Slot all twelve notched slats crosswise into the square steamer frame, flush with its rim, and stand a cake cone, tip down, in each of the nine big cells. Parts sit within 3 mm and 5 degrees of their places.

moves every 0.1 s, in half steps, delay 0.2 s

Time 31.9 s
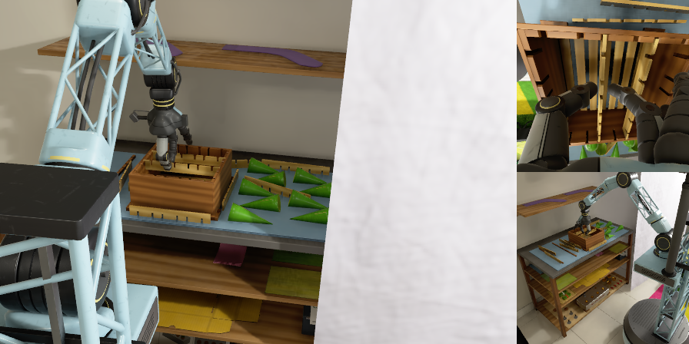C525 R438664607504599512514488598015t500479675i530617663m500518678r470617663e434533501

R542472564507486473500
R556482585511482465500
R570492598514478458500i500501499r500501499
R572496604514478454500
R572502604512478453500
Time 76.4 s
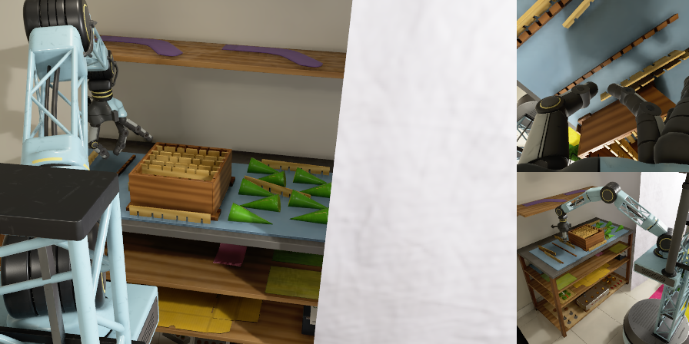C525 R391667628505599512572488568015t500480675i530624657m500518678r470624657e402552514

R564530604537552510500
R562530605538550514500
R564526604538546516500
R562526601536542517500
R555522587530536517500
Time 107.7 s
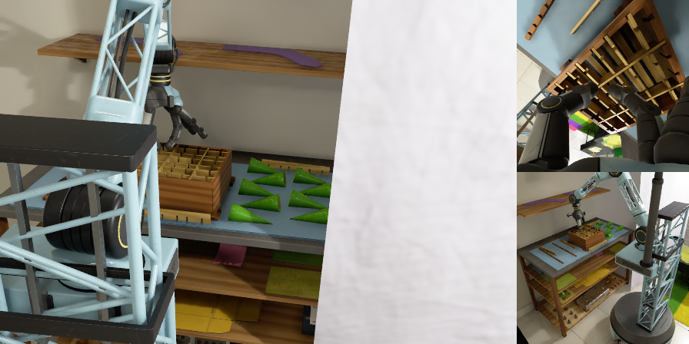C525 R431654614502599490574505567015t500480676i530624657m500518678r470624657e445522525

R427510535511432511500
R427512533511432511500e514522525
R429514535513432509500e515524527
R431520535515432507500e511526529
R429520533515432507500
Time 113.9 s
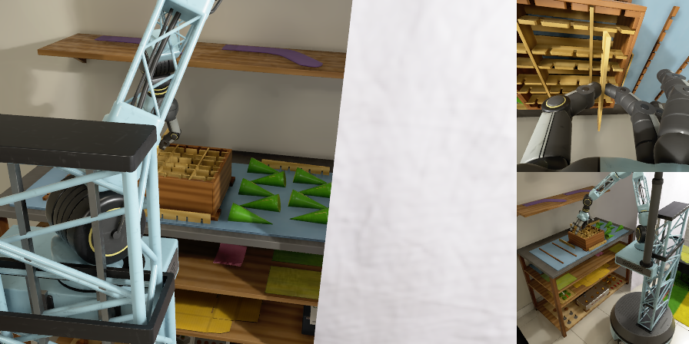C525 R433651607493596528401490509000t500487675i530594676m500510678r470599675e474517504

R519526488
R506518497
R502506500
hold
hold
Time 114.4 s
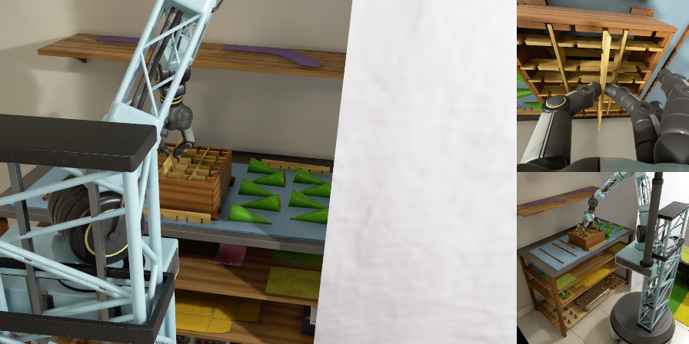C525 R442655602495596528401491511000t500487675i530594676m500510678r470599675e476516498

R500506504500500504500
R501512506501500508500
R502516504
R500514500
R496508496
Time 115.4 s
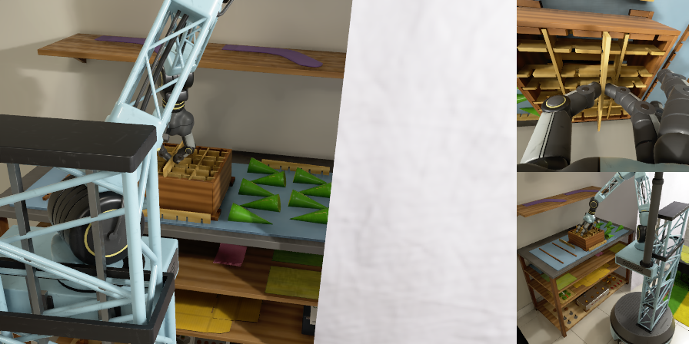C525 R441659602491596527401488511000t500487675i530594676m500510678r470599675e479518500

Re519516514
hold
R500498500
hold
R500500500498500500500t500509496m500485493
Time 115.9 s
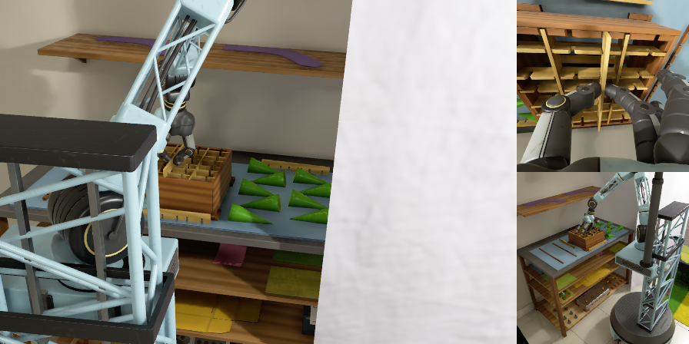C525 R441661602490597522402487512000t500487675i530594676m500510678r470599675e483521503

Rt500503499m500495498
Rt500499500m500501500
hold
Rt500499500
Rt500499500m500500499
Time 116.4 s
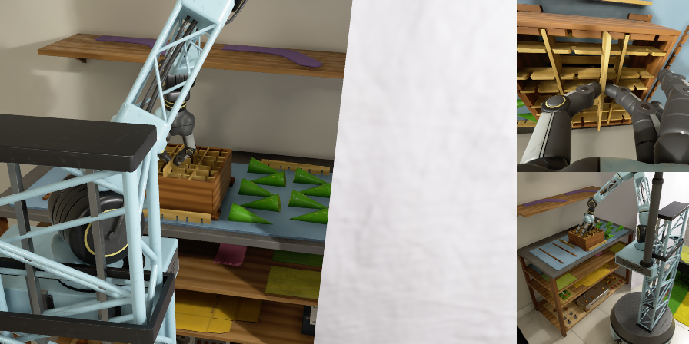C525 R441661602490597522402487512002t500486676i530594676m500511678r470599675e484521503

Rt500497500i500504498m500503500r500503498
Rt500494500i500512494m500507500r500510494
Rt500494500i500516491r500515491
Rt500497500i500520488m500504500r500516490
R500496500r500512491
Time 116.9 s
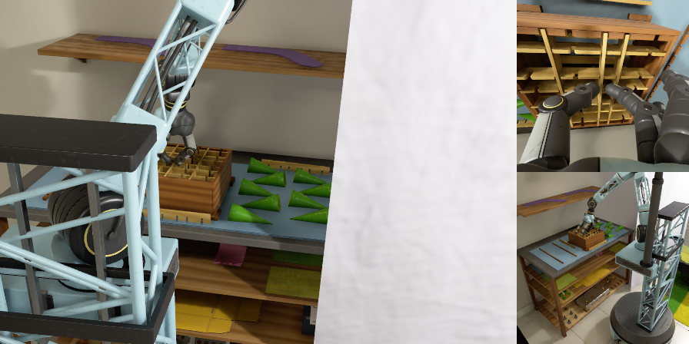C525 R441661602490597522402487512011t500482676i530601673m500516678r470605672e484521503

R500478500i500510494r500510492
R499462506i500507495r500509492
R489470531504500498500i500506495
R478490562506500495500i500505496r500505496
R468504589507498493500r500504496e486528566
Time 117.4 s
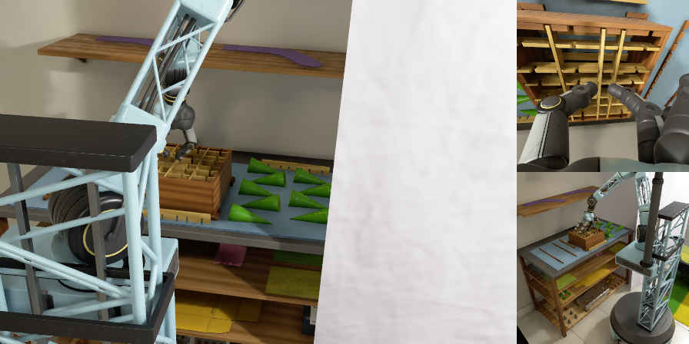C525 R441655603490597522402487512015t500480676i530621660m500518678r470621661e483520501

R464504602511498491500r500503497e479534576
R458502610511498489500
R455500615511498489500
R453504615513498489500
R452512609513498489500
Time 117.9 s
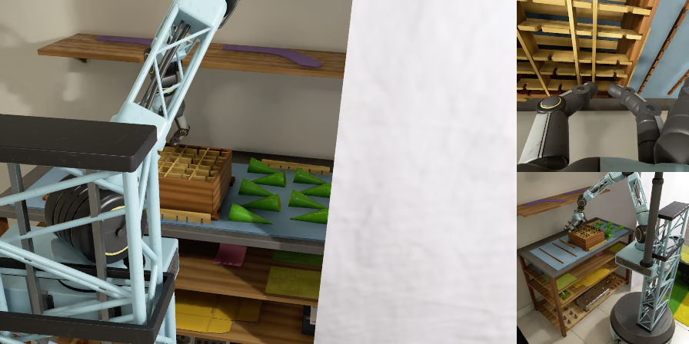C525 R432656629497596529401494510015t500480676i530625657m500518678r470625657e478527518

R445536594513500489500
R441562578511504491500e437550578
R446576561509504493500
R456578548
R467560535506500497500
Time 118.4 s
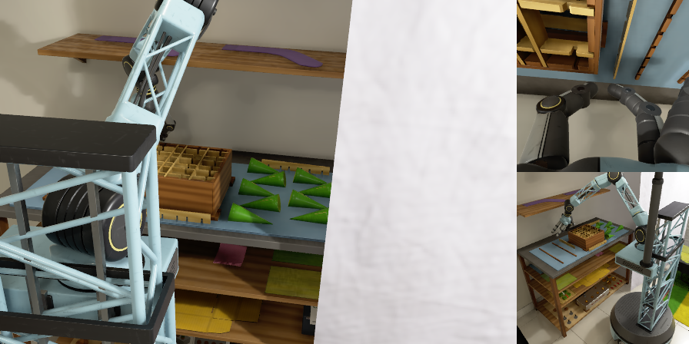C525 R419665654505593537401502511015t500480676i530625657m500518678r470625657e463539539

R478540524
R489518511
hold
hold
hold
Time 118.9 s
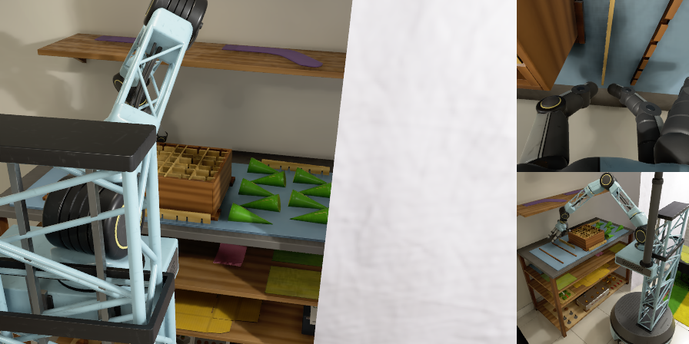C525 R412677661507592539401503511015t500480676i530625657m500518678r470625657e454548550

R500524498
R500548496
R498554498
R498540500
R498522498
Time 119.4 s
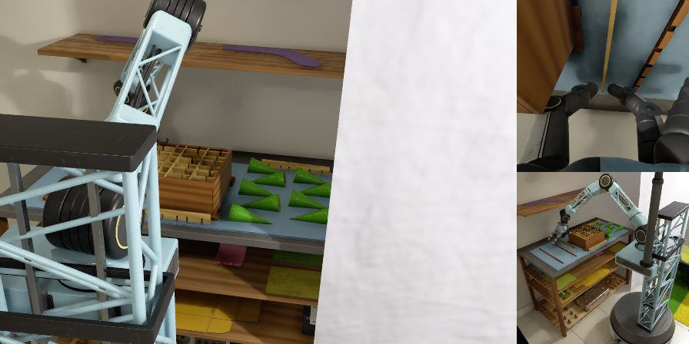C525 R412683661507592539401503511015t500480676i530625657m500518678r470625657e454550552

hold
hold
R502498500
hold
hold
Rt500503500m500497500
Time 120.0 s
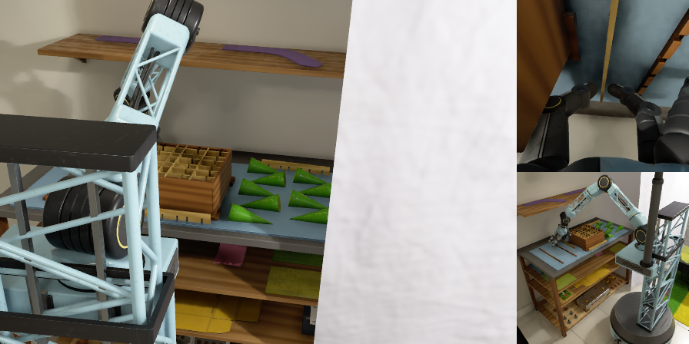C525 R412687661507592539401503511015t500480676i530625657m500518678r470625657e452552554

Rt500505500m500495500
Rm500495500
Rt500505500m500495500
Rt500505500m500495500
Rt500505500m500495500
Rt500501500m500499500
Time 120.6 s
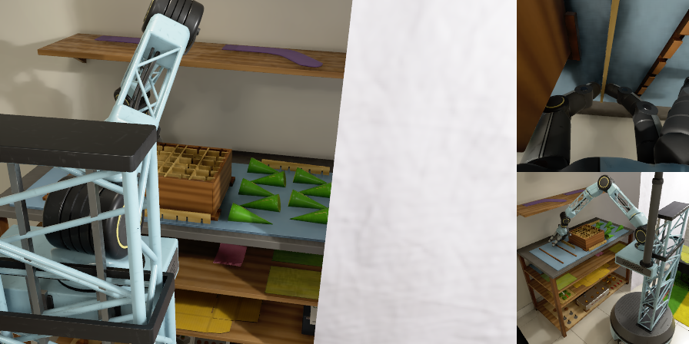C525 R412687661507592539401503511004t500485676i530625657m500513678r470625657e452552554

Rt500504498i500498501m500491496r500497503
Rt500509496i500494505m500484492r500493506
Rt500512494i500493506m500479490
Ri500492506r500492506
Rt500512494i500492506r500492506
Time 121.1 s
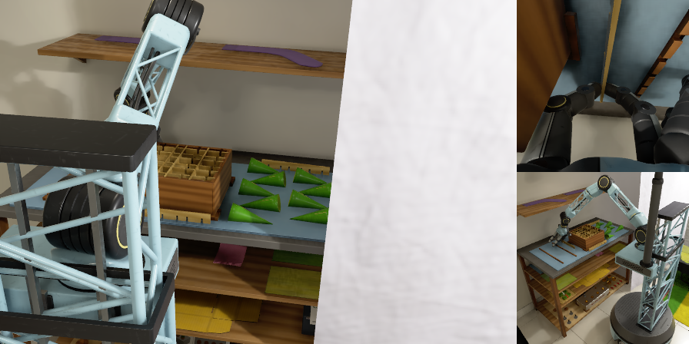C525 R412687661507592539401503511000t500487676i530621660m500510678r470621660e452552554

R500488500t500512495i500492506r500492506e506496495
R500464500i500492505r500492505e509486487
R505434491500502502500i500492505r500492505e517468472
R510408475499504506500i500492505r500492505e532448453
R520394458497506508500i500492505r500492505e544438437
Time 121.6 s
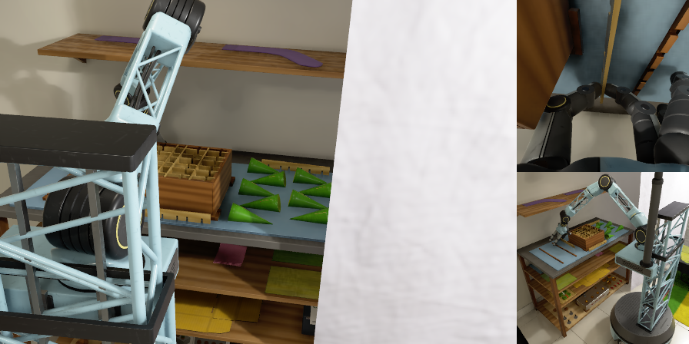C525 R412683661507592539401503511000t500488675i530609669m500510678r470609669e453551553

R525390447493506513500i500492505r500492504e551438429
R532402435495506513500e550434417
R543420422503502510500
R548448419509496507500i500499500r500496502
R549476427508492503500
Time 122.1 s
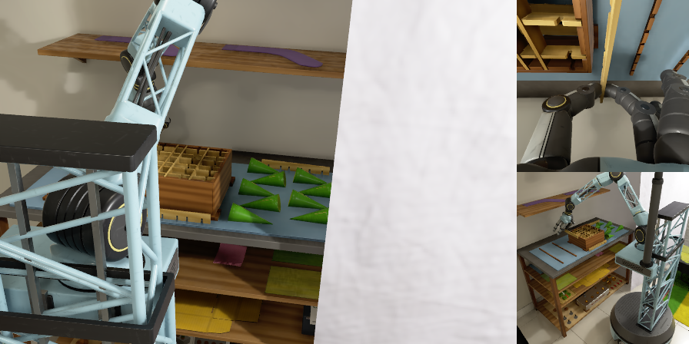C525 R419656647501593538401495516000t500488675i530599675m500510678r470598675e463535535

R539502448506492501500
R521520472i500498500
R509522489500498500500
R502514498i500497501
hold
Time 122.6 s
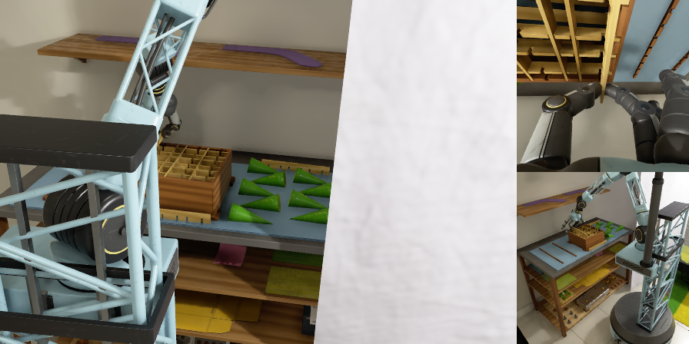C525 R428654633497590543401491511000t500488675i530596676m500510678r470595677e469523518

R500500500498500500500
hold
R500500500
R500502500500500498500
R500508502498500496500
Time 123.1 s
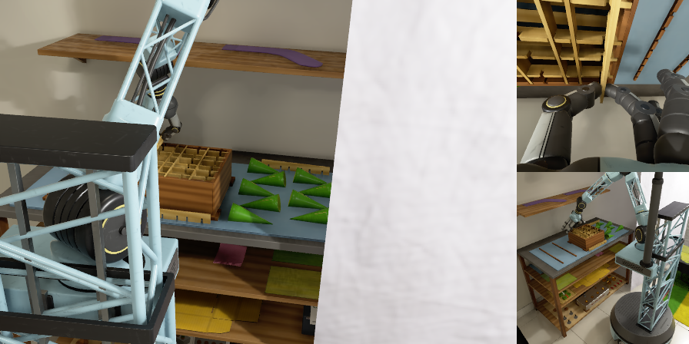C525 R428655633497590543401491510000t500488675i530594676m500510678r470595677e469523518

R500512504496498496500
R502514504
R502510498500500500500
R497506494
R497504492
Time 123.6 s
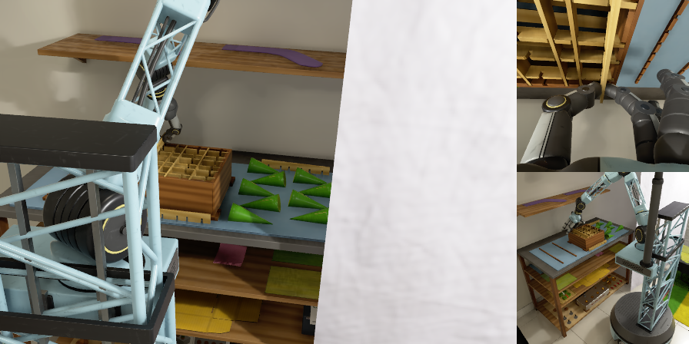C525 R428657634498591541401494510000t500488675i530594676m500510678r470595677e469525521

R500506496498500500500
R500510500494500501500
R500514502492500501500
R500514502494500501500
hold
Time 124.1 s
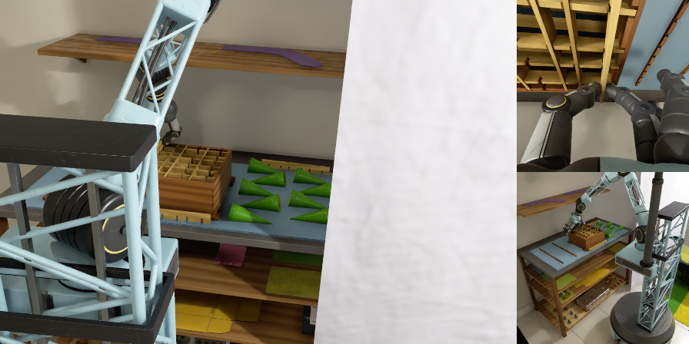C525 R428659633498592539401494510000t500488675i530594676m500510678r470595677e469526522

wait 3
Rt500506498m500490496
Rt500499500m500499500
Rm500501500
hold
R500500500t500500499m500501499
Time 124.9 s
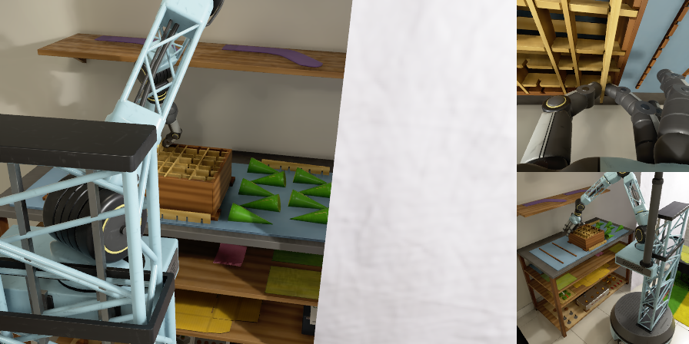C525 R428661633498593537401494510001t500487676i530594676m500511678r470595677e470527523

Rt500499499
Rt500495500i500502499m500505500r500502499
Rt500493500i500515492m500506500r500516491
Rt500495501i500517491m500505500r500520488
Ri500517490r500520488
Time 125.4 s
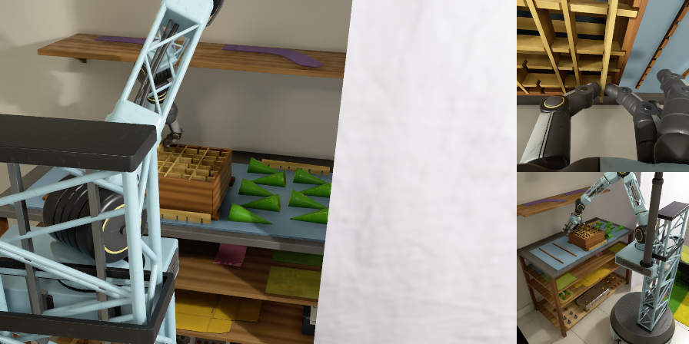C525 R428661633498593537401494510005t500485675i530594676m500513678r470595676e470527523

R500486500i500515490r500514490
R502464498i500513490r500510492
R510454479496502502500i500510492r500506495
R523466446493508507500r500505496e529478449
R538488414489512509500r500505496
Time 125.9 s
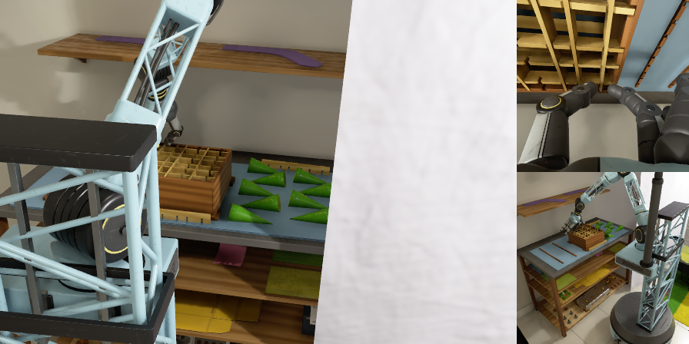C525 R428658633498593537401494510015t500480676i530619662m500518678r470618663e470526522

R548504393485516511500r500504496
R549512381481518512500i500501499
R553512378479518512500r500503497
R553508378479518510500r500504496
R551504381479518508500e503472425
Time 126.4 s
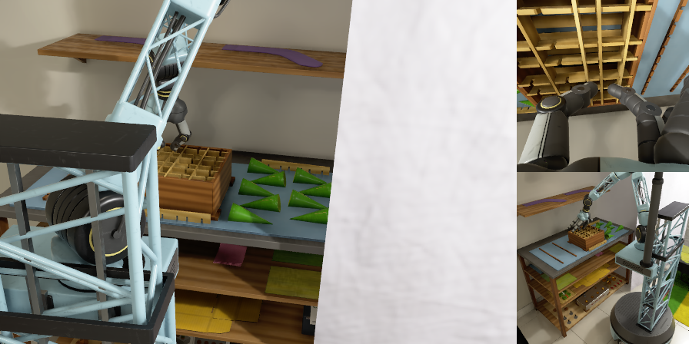C525 R438654610494596528403487523015t500480676i530624657m500518678r470622660e477519505

R551504381479518508500e473464430
R551510381477520508500r500505496e472468436
R555516380476522506500e488480443
R557524382476524506500r500503497e503488451
R559532384475528506500e508494463
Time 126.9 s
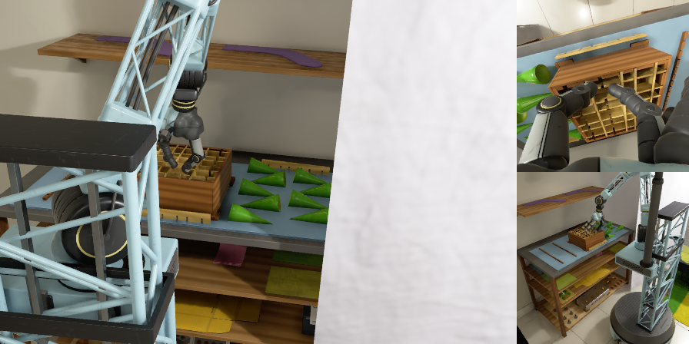C525 R451656578490599512410485541015t500480676i530625657m500518678r470622659e475510485

R560538388473532507500e516502478
R564546397468538505500
R570554413466548501500
R568558435466552497500
R560552458467550493500
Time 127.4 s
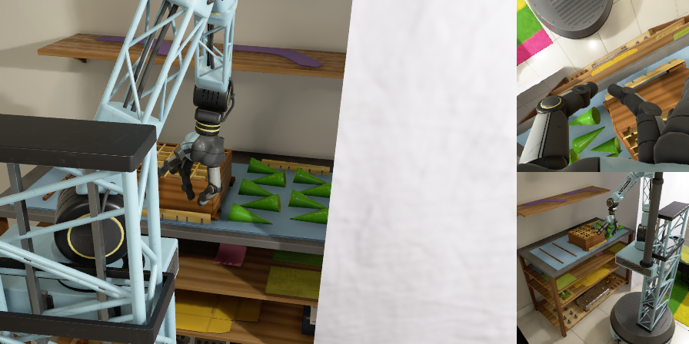C525 R467664548484599494426493566015t500480676i530625657m500518678r470625656e479509476

R546540475473540493500
R531528487481528494500
R519516492487516495500
R508508497
R502502500
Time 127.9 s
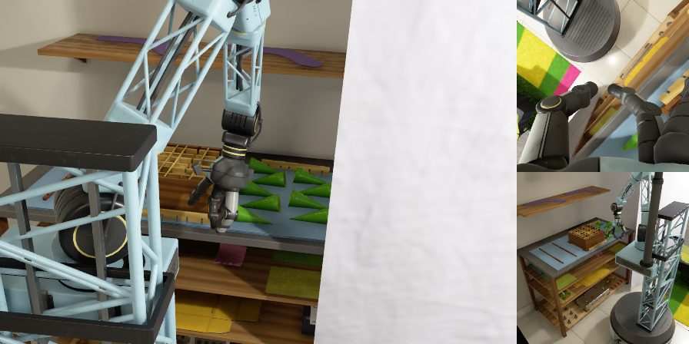C525 R480676537481595476457514589015t500480676i530625657m500518678r470625656e488516485

R500500500500500498500
hold
hold
hold
R502518500
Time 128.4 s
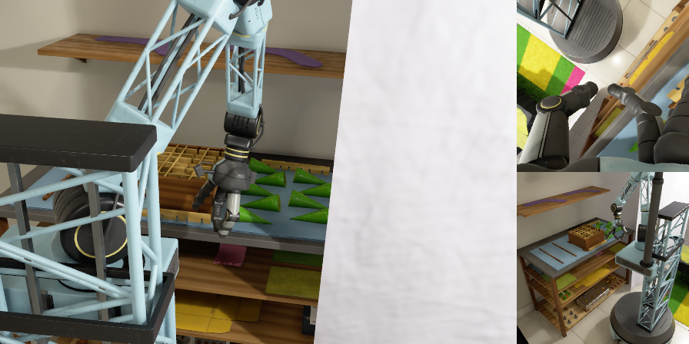C525 R481677536482595474460517590015t500480676i530625657m500518678r470625656e489517487

R504536500502500500500
R502540500
R496532498
R484518502
R474506504e499504508
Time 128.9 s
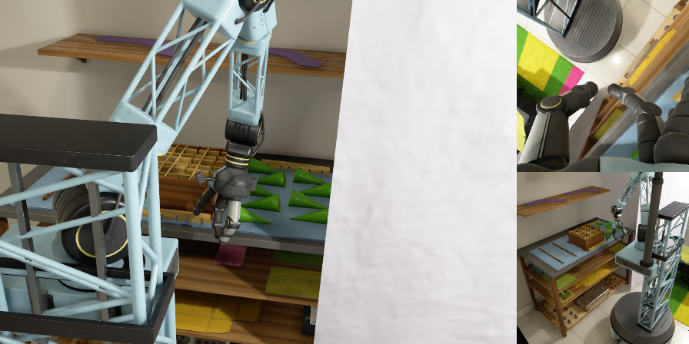C525 R482683536482595475460517590015t500480676i530625657m500518678r470625656e492520490

R462500504
R454498504
R449498509
R447500509
R446500507
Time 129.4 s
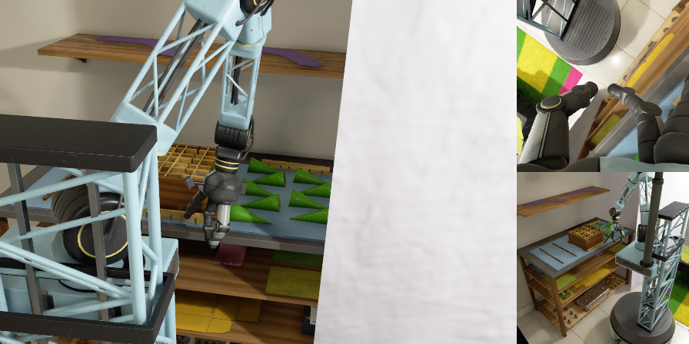C525 R474685537482595475460517590015t500480676i530625657m500518678r470625656e491521494

R446500507
R446500507
R449500509
R449500509
R450500507
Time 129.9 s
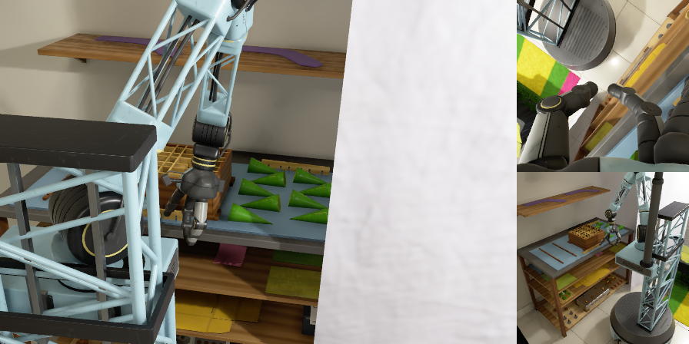C525 R460685540483595475460517590015t500480676i530625657m500518678r470625656e485520499

R458500506
R468498505e497502510
R476500504e501504506
R482500502
hold
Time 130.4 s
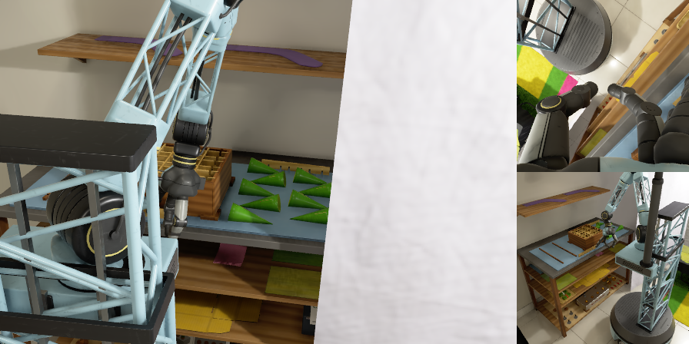C525 R448685541483595475460517590015t500480676i530625657m500518678r470625656e481520503

hold
hold
hold
R502474500
R502446500
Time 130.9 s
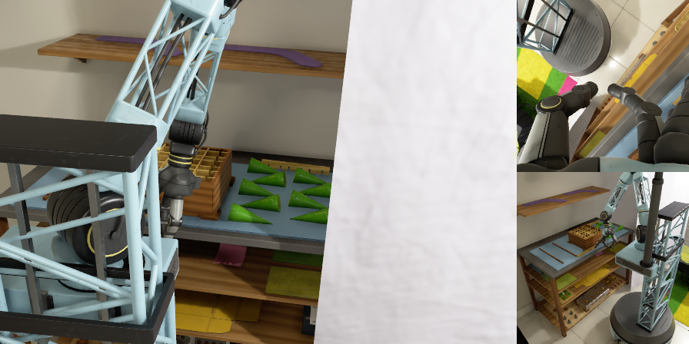C525 R446685542482595475460517590015t500480676i530625657m500518678r470625656e481520504

R484424502506500497500
R456418506512500497500
R427420513516502494500
R407430519517506492500e402452437
R399454536519510492500e436474466
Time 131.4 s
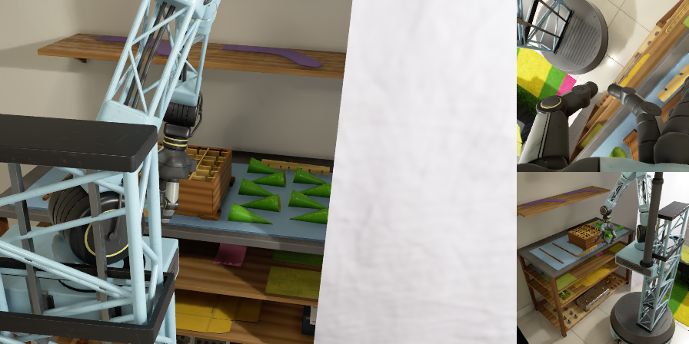C525 R442671543484597479460513591015t500480676i530625657m500518678r470625656e470510491

R402476550517516492500e478496502
R413496559515520492500e505512536
R424510562514524495500e514520559
R429520559512524495500e511526573
R437528560510526495500e506532584
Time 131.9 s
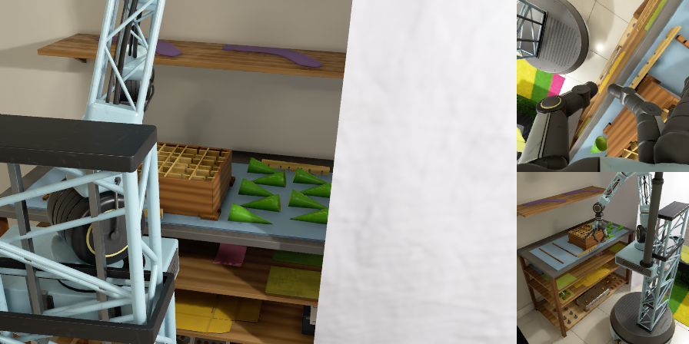C525 R418660553492600496472501596015t500480676i530625657m500518678r470625656e456505486

R441536560508528495500e503538590
R443538560508530495500e499542593
R444542562508530497500e497550597
R444544562506530497500e495556599
R455538551506524497500e487546578
